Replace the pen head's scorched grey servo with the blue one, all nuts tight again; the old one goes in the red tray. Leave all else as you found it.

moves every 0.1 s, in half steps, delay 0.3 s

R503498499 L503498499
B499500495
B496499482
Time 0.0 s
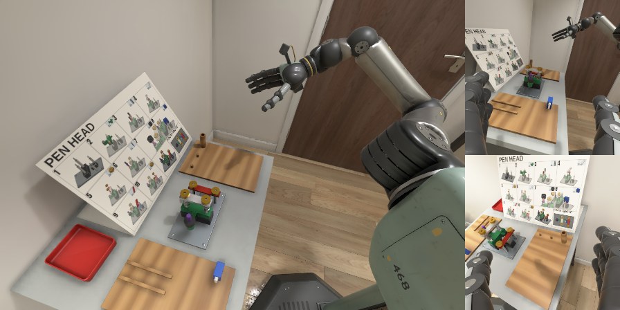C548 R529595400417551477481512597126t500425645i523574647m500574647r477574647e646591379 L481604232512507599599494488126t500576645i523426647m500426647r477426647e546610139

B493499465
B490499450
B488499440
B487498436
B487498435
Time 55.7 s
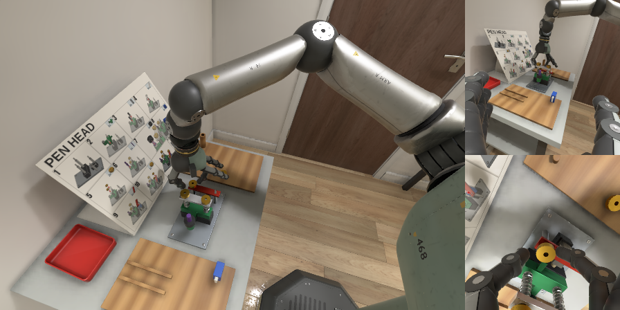C548 R480639350500600500593500537032t500474645i523603629m500524646r477603629e549546373 L488604219494507600600493506126t500576645i523426647m500426647r477426647e570612135

R506502462t500507498
R478500485t500508498
R474500507t500503499
R486502520t500501500
R495500519
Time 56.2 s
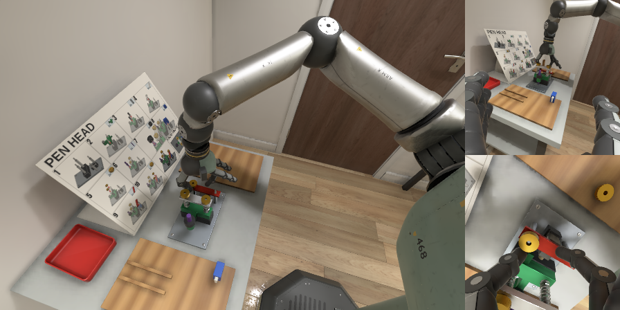C548 R485638345500600500593500537034t500472645i523603629m500524646r477603629e549545373 L488604218494506600600494506126t500576645i523426647m500426647r477426647e570612134

R499500515
hold
hold
hold
hold
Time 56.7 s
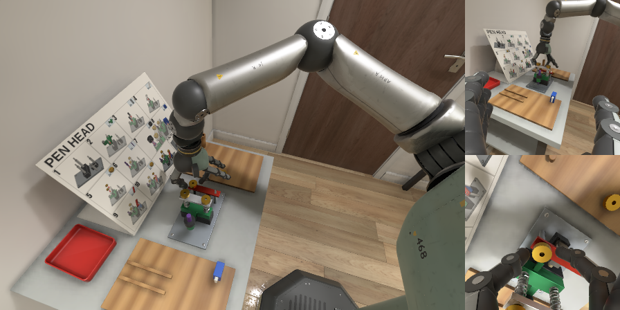C548 R482639348500600500593500537032t500474645i523603629m500524646r477603629e548546372 L488604219494507600600494506126t500576645i523426647m500426647r477426647e570612134

R504498501500498500500t500501500m500499500
Rt500505500m500496500
R502498501
Rt500505500m500496500
Rt500505500m500496500
Rt500505500m500496500
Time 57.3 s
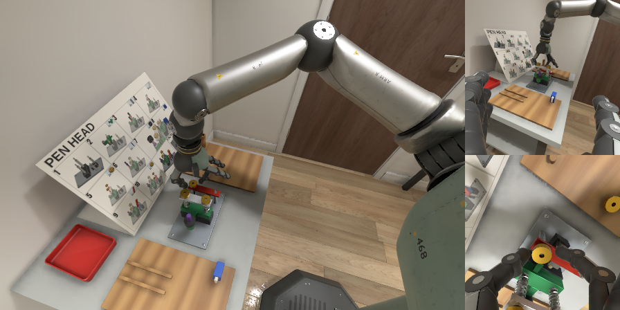C548 R482639348500600500593500538028t500476645i523603629m500522646r477603629e548546372 L488604219494507600600494506126t500576645i523426647m500426647r477426647e570612134

Rt500499500m500496500
Rt500501500m500499500
Rt500506498i500498502m500493498r500497502
Rt500512496i500494505m500486495r500494505
R502496501t500514495m500482493r500494505
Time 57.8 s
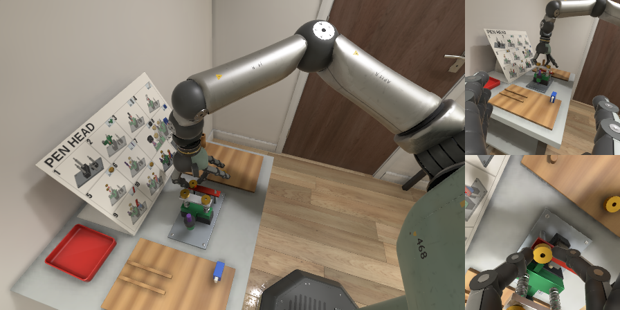C548 R482639348500600500593500538021t500479645i523603629m500518647r477603629e548546372 L488604219494507600600494506126t500576645i523426647m500426647r477426647e570612134

R504494501i500494505r500494505
R504494501t500513495i500494505m500482492r500494505
R504494501i500493505r500493505
R502490501i500493505r500493504
R503486503i500493504m500482493r500493504
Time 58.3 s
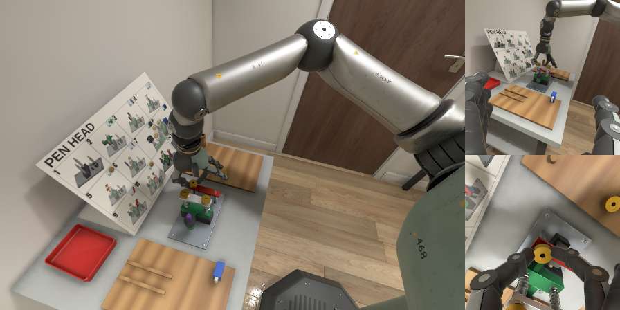C548 R482638348500600500593500538018t500481645i523596635m500517646r477595635e548546372 L488604219494507600600494506126t500576645i523426647m500426647r477426647e570612134

R507480511500498500500i500493504r500493504
R510478523500494500500i500494504r500493504
R520496548500486500500i500493504r500493504
R529518575500478500500r500493503
R532534589500474500500i500498501
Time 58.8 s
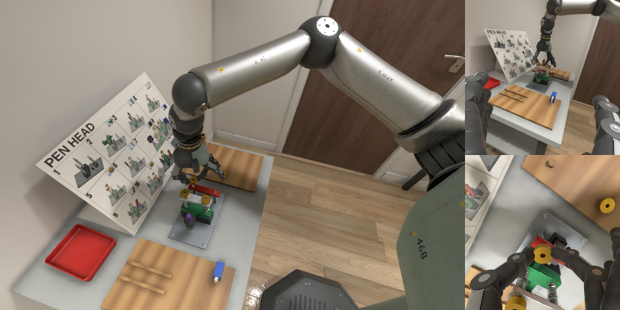C548 R482634350500600500592500539018t500482645i523585642m500517646r477585642e550543373 L488604219494507600600494506126t500576645i523426647m500426647r477426647e570612134

R533542587500474500500i500499500
R526550566500480500500e521518529
R516554542
R510548523i500498501
R506538513
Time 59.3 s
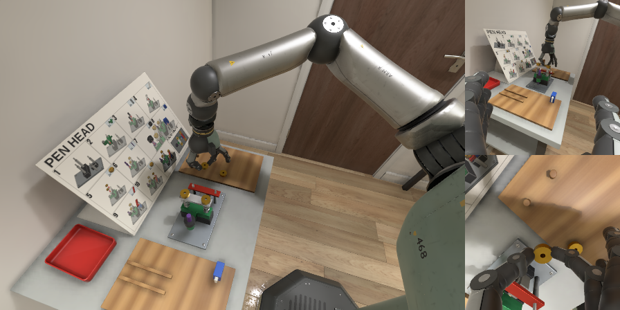C548 R490644370500600500582500558018t500482645i523581644m500517646r477578645e558547384 L488604219494507600600494506126t500576645i523426647m500426647r477426647e570612135

R502520505501498503500
hold
hold
hold
R502502501t500510497i500499500m500486495
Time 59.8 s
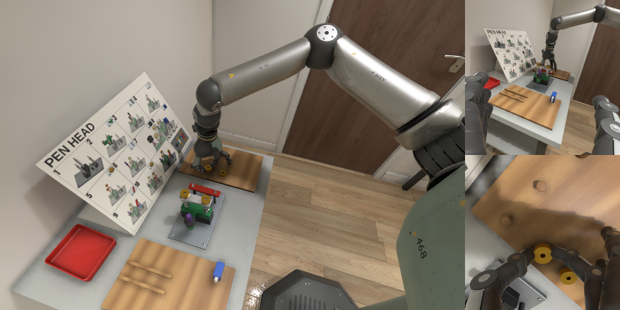C548 R491653374500600500581500559018t500482645i523579645m500517646r477578645e558551386 L488604219494507600600494506126t500576645i523426647m500426647r477426647e570612134

R502506501t500503499m500495498
R502506501t500499500i500501500m500501500e497518503
R502504501i500501500e497520503
Rt500499500
R504498501t500499500m500500499
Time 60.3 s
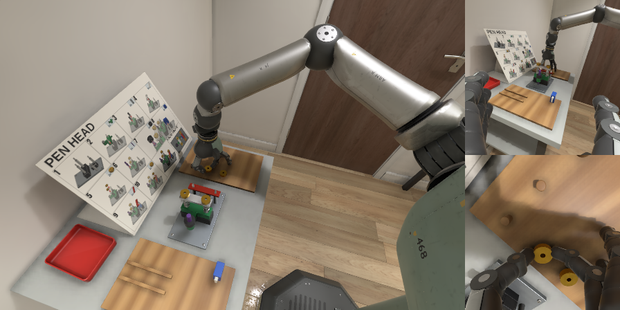C548 R491654374500600500581500559020t500481645i523578645m500518646r477578645e558552386 L488604219494507600600494506126t500576645i523426647m500426647r477426647e570611134

R504494501t500497500i500501499m500503500r500502499
R502492501498502499500t500492500i500509495m500507500r500509496
R502484501494510498500t500489500i500514492m500510500r500513493
R503476499490518498500t500488500i500518489m500512500r500517490
R501470498485524499500t500488500i500513491m500512500r500516490
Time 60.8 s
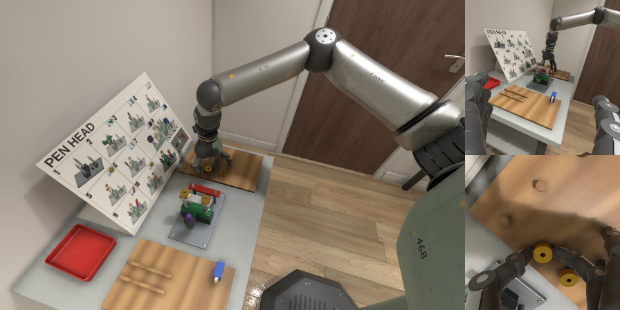C548 R491653374500600500581500559026t500477645i523581644m500522646r477580644e559553387 L488604219494507600600494506126t500576645i523426647m500426647r477426647e570612134

R501464496482530497500t500488500i500510492m500512500r500512491
R502464494482532497500t500487500m500512500e509492505
R501468492482532497500t500487500m500512500r500504497
R505472487480532497500t500487500m500512500
R506476483480532497500t500487500m500512500r500501499
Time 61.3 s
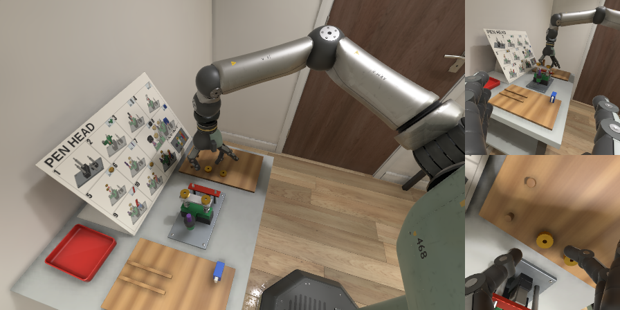C548 R491645372500599486593505537060t500461645i523598633m500539646r477600631e561552389 L488604219494507600600494506126t500576645i523426647m500426647r477426647e570612134

R506478479480532497500t500487500i500504496m500512500
R508482473482532495500t500487500m500512500
R509488469482532495500t500488500m500511500
R508490467480532497500
R508492467479532499500
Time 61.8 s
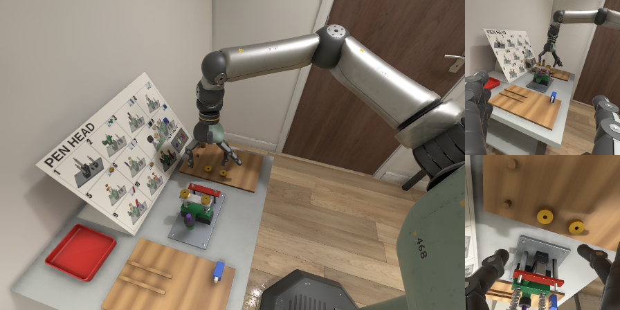C548 R491639367497595470600505506095t500443645i523598633m500556647r477602629e567554393 L488604219494507600600494506126t500576645i523426647m500426647r477426647e570612134

R508494467482530497500i500506494
R507498471484526498500
R504502474488520498500
R500508472494510500500i500504496
R497512469
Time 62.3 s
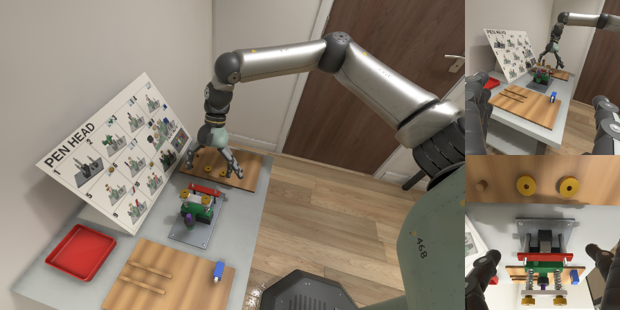C548 R493637358489589457597501477110t500435645i523599633m500563647r477602629e574560399 L488604219494507600600494506126t500576645i523426647m500426647r477426647e570612134

R497516469
R495516473
R495516474
R496516477i500504496
R499508487498500499500
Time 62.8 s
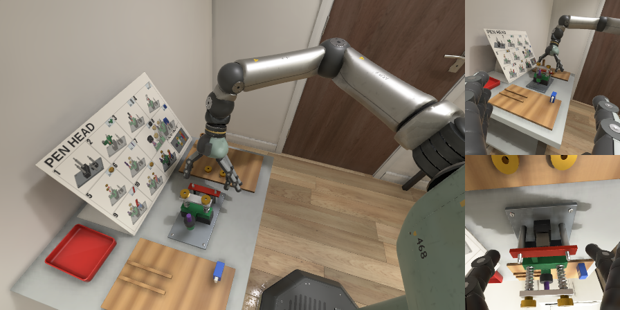C548 R491641350487588455596500473111t500435645i523598633m500563647r477602629e573563399 L488604219494507600600494506126t500576645i523426647m500426647r477426647e570612134

R501500496
hold
Ri500504496
Rt500502500m500499500
R503500499t500505500m500495500
R503502499502500501500t500508500m500492500
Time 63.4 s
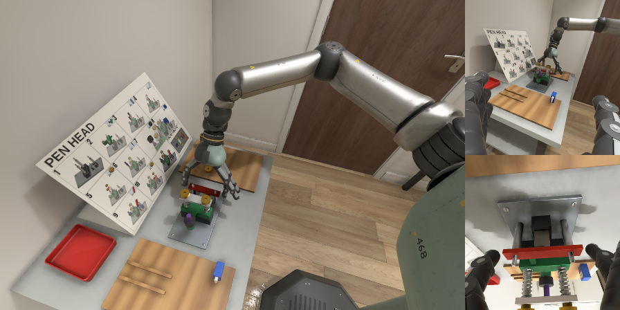C548 R491643347487588454596500473111t500435645i523598633m500563647r477602629e571565398 L488604219494507600600494506126t500576645i523426647m500426647r477426647e570612134

Rt500509500m500494500
R504500501t500502500i500504496m500495501r500499501
R504500501500502500500t500505501i500501499m500489501r500496504
Rt500509501i500498502m500482501r500494505
R502498501t500511501i500496503m500484501r500494505
Rt500514500i500495504m500484500r500494505
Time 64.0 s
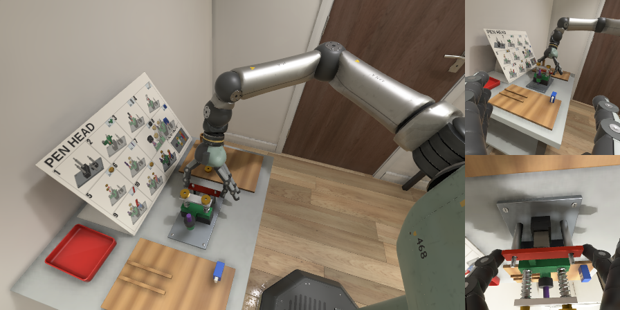C548 R491643346487588455596500473098t500441645i523598633m500557647r477602629e571565398 L488604219494507600600494506126t500576645i523426647m500426647r477426647e570612134

Ri500495503m500483500r500494505
Ri500495503r500493505
Ri500496503m500482500
Rt500511501i500494504
R502494501r500496503
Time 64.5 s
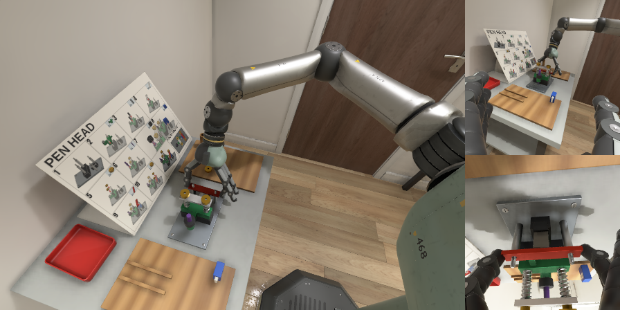C548 R491643346487588455596500472094t500443645i523591639m500555647r477594637e571565398 L488604219494507600600494506126t500576645i523426647m500426647r477426647e570612134

R502488501i500499501r500495503
R502478501
R504468501t500512501i500501499r500499500
R504462506i500501499r500499500
R507468515r500498501
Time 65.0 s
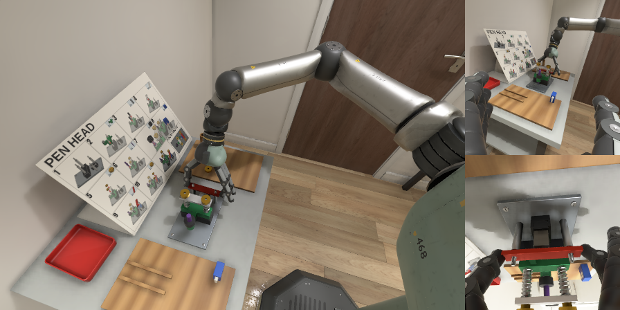C548 R491642346487588455596500472094t500443645i523585642m500555647r477587641e571565398 L488604219494507600600494506126t500576645i523426647m500426647r477426647e570612134

R513486539i500498501r500496502
R519506563
R523518579
R527526581i500497501r500498501
R521534568
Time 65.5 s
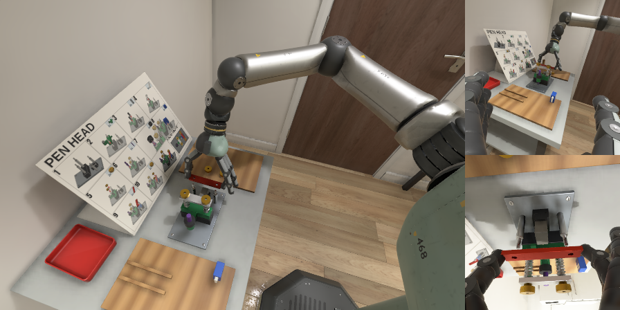C548 R492635350487589455596500472094t500443645i523587641m500555647r477583643e574562399 L488604219494507600600494506126t500576645i523426647m500426647r477426647e570612134

R516538553i500497501r500498501
R512534537i500496502
R509528527
R506514513
R505504504502500501500
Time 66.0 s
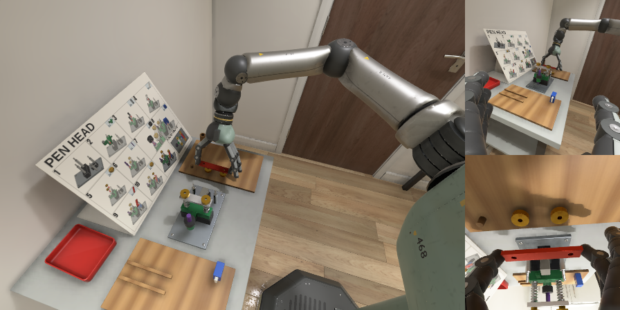C548 R498644370487588455596500472094t500442645i523582643m500555647r477580644e581565403 L488604219494507600600494506126t500576645i523426647m500426647r477426647e570612134

hold
hold
R500506500498500499500
R499516502496500499500
R502520501496500500500
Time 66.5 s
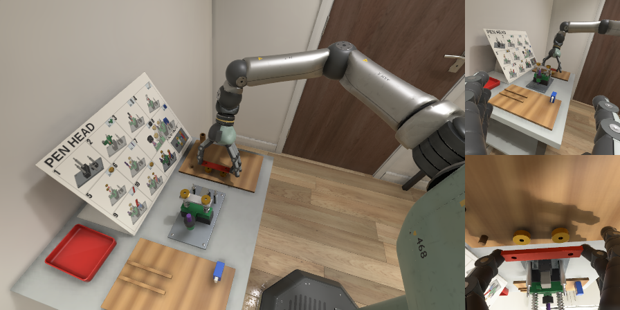C548 R498647372487589455596500472095t500442645i523579645m500555647r477580645e581566404 L488604219494507600600494506126t500576645i523426647m500426647r477426647e570612134

R502516501
hold
R503500499
hold
hold
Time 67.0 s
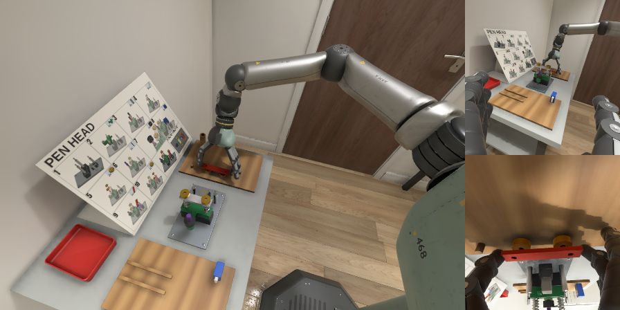C548 R498651373487587453596500472095t500442645i523579645m500555647r477580645e580568403 L488604219494507600600494506126t500576645i523426647m500426647r477426647e570612134

R502504501498500499500t500509501i500499500m500487501r500499500
R502506501t500503500m500496500
R503506499t500499500i500501500m500501500r500501500
Ri500501500r500501500
R502502501t500499500
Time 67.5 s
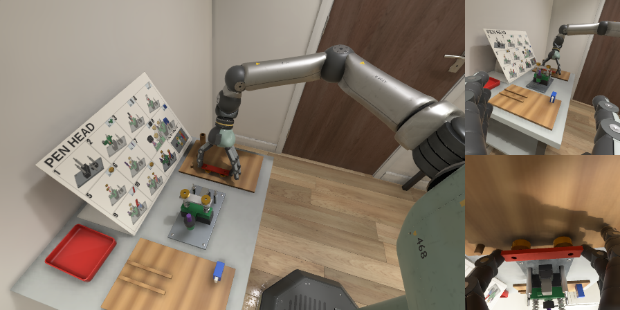C548 R498652373487587453596499472095t500442645i523578645m500555647r477579645e580569403 L488604219494507600600494506126t500576645i523426647m500426647r477426647e570612134

Rt500499500m500501500
R502498501t500498500
R502492501i500498501
R503484499
R501476496t500501500i500499500
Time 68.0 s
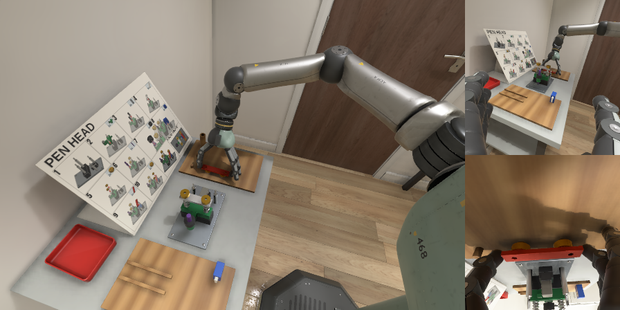C548 R498652372488587452596498472099t500440645i523580644m500557647r477580645e580569403 L488604219494507600600494506126t500576645i523426647m500426647r477426647e570612134

R500474494i500505497m500502500r500505497
R499476491t500499500i500513492m500504500r500512493
R500484494i500519489r500514492
Rt500498500i500516490r500513491
Rt500498500i500512491r500510492
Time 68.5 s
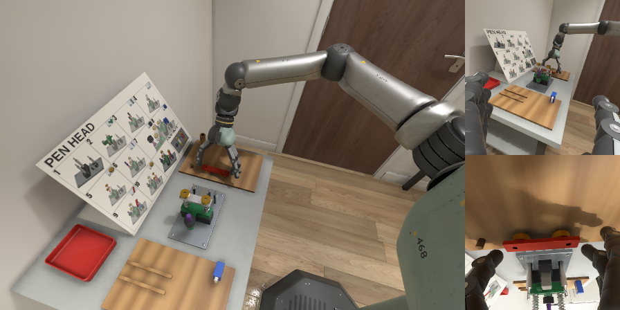C548 R498648372487587453596499472101t500440645i523581644m500558647r477582644e580567403 L488604219494507600600494506126t500576645i523426647m500426647r477426647e570612134

Rm500501500r500508494
Rt500497500i500504496m500499500r500507494
R500496494495500502500t500501500m500495500
R499490487492500503500t500505500m500491500
R497488484490500503500t500509500m500489500
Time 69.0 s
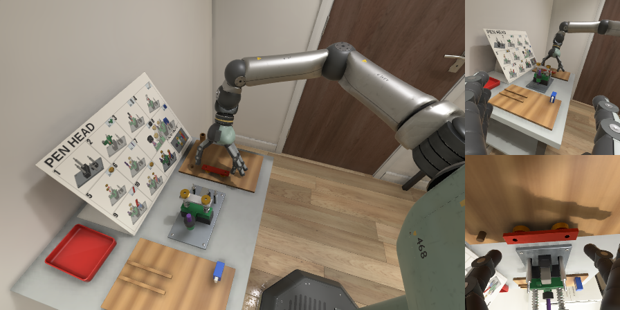C548 R498647371487587453596499472107t500437645i523599633m500561647r477599632e580567403 L488604219494507600600494506126t500576645i523426647m500426647r477426647e570612134

R497490484488500504500t500511500m500489500
R497492484488500504500t500509500m500489500e503500503
R497492484488500504500t500507500m500488500
R498490482490500505500t500507500m500488500
R498492482490500505500t500507500m500488500
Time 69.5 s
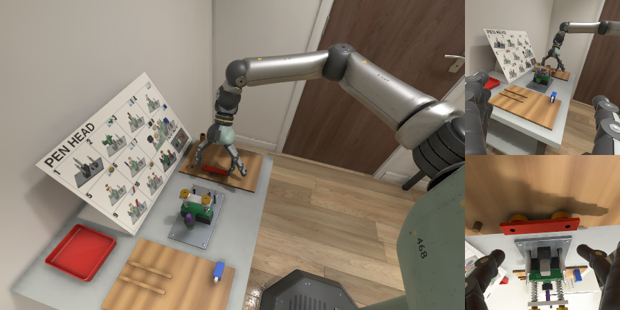C548 R497645367485582446596499472086t500445645i523598633m500549647r477602629e582568404 L488604219494507600600494506126t500576645i523426647m500426647r477426647e570612134

R497496484490500503500t500509500m500488500
R497498484491500501500t500509500m500488500
R497498486495500502500t500509500m500495500
R498498489t500509500m500495500
R501498487t500510500
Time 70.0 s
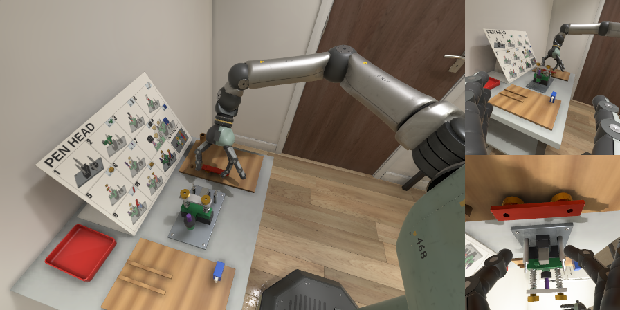C548 R495643363482576438596499472060t500454645i523598633m500532647r477602629e583569404 L488604219494507600600494506126t500576645i523426647m500426647r477426647e570612134

R501498487t500511500
R499500487t500502500m500498500
R499500487t500503499i500503497m500493498r500498502
R498500489t500502500i500504496m500499500r500501500
R498500489t500506500m500501500
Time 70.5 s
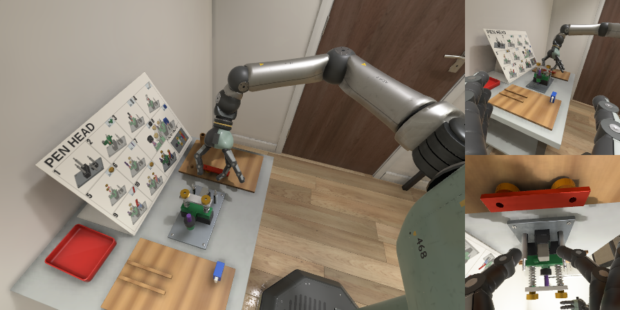C548 R495643359482576437596500472041t500467645i523598633m500525647r477602629e582570404 L488604219494507600600494506126t500576645i523426647m500426647r477426647e570612134

R498502489
R498502489t500501500m500499500
R500502489t500502500m500501500
R500502489t500502500
R501502487
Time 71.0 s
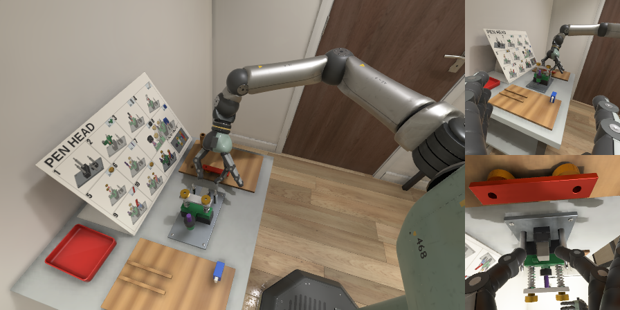C548 R494644356482576437596500472035t500471645i523598634m500524646r477602630e581571404 L488604219494507600600494506126t500576645i523426647m500426647r477426647e570612134

R500502489
R500500494
hold
hold
hold
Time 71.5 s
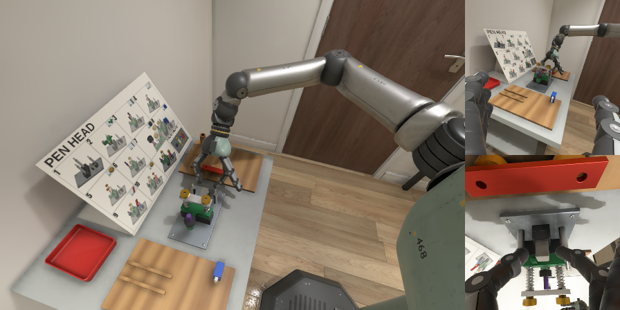C548 R493644353482576437596500472034t500473645i523598634m500525646r477601630e580572403 L488604219494507600600494506126t500576645i523426647m500426647r477426647e570612134

R499504487498500499500t500504500m500497500
R495510474t500505500m500495500
R494508476t500505500
R497504484t500505500m500495500
R500502494t500505500m500495500
Rt500505500m500495500
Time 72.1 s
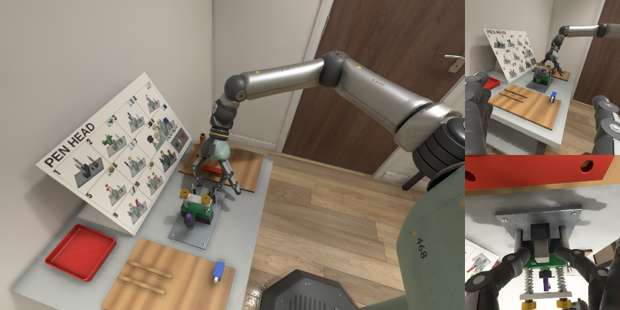C548 R492646349482575436596499472028t500476645i523598634m500522646r477601630e578573402 L488604219494507600600494506126t500576645i523426647m500426647r477426647e570612134

Rt500505500m500495500
Rt500501500m500495500
Rt500504498m500495498r500501499
Rt500510496i500502498m500486494r500498501
Rt500516493i500499501m500478489r500495504
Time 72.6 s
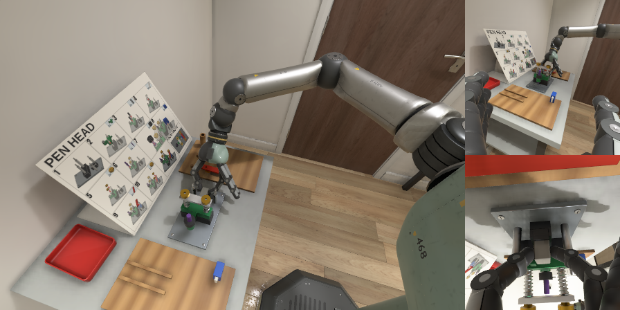C548 R491646348482575436596499472017t500482645i523598634m500516647r477601630e578573402 L488604219494507600600494506126t500576645i523426647m500426647r477426647e570612134

Rt500516493i500496503m500477489r500493505
R502494501t500516493i500495504r500494504
R502488501i500495504r500497502
R502474501i500495503r500499500
R504460501t500515494i500497502r500501499
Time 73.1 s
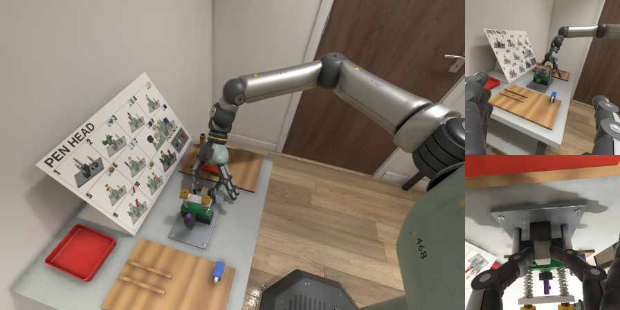C548 R491646348482575437596499472014t500483644i523594637m500515646r477590639e578573402 L488604219494507600600494506126t500576645i523426647m500426647r477426647e570612134

R504446506i500497502
R506436513i500496503
R505420515
R505408510500502500500i500499500
R502410488498516499500i500502499
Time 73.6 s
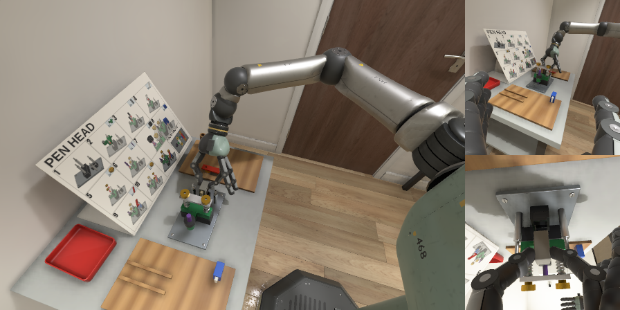C548 R492635350482575437596500472014t500483644i523588640m500515646r477584643e580569403 L488604219494507600600494506126t500576645i523426647m500426647r477426647e570612134

R497420463498532499500e528482511
R489436438500542500500
R477452425500548500500
R465474418498550499500
R454490418498550499500
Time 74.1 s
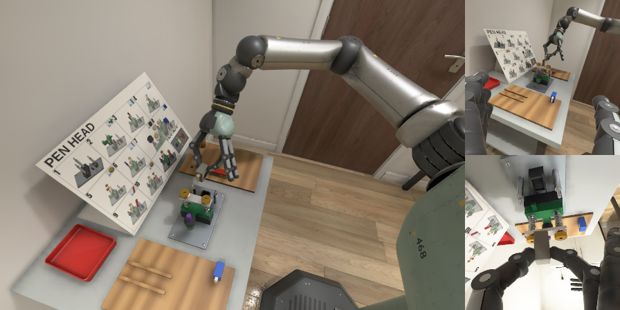C548 R490613344469575442588500453014t500483644i523587642m500515646r477584643e585562405 L488603219494507600600494506126t500576645i523426647m500426647r477426647e570612134

R446502417500550500500
R441508418500550500500e414490450
R441512420500552500500e406486437
R440512422500552500500e400482419
R439514419500552500500e396482401
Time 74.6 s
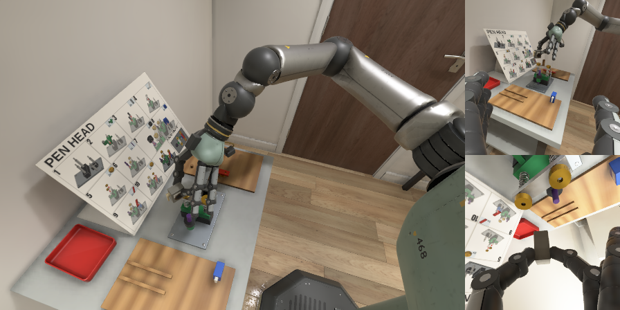C548 R476611322447576463557499418014t500483644i523587641m500515646r477584643e570561397 L488604219494507600600494506126t500576645i523426647m500426647r477426647e570612134

R439516423500550500500e400482385
R438520432502550501500
R435522441502550501500
R433530456502538501500
R433538468502524501500
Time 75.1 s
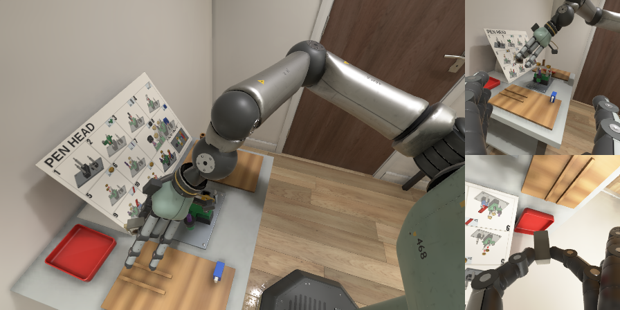C548 R458616302436576491513499401014t500483644i523587641m500515646r477584643e544557370 L488604219494507600600493506126t500576645i523426647m500426647r477426647e570612134

R432544487
R430548497499504502500
R429554507
R432554511
R434554511
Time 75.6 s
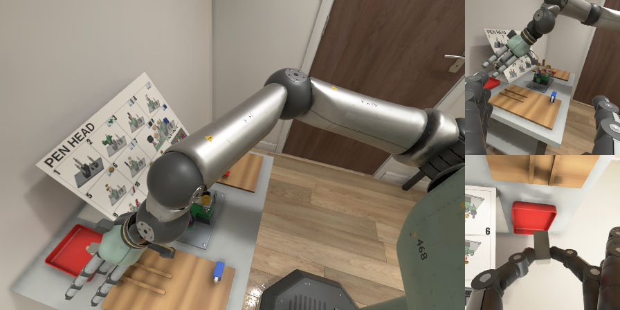C548 R438626294435576505492500400014t500483644i523587641m500515646r477584643e533562346 L488604219494507600600494506126t500576645i523426647m500426647r477426647e570612135

R437552513
R450540513
R466528511501498503500
R484512509
hold
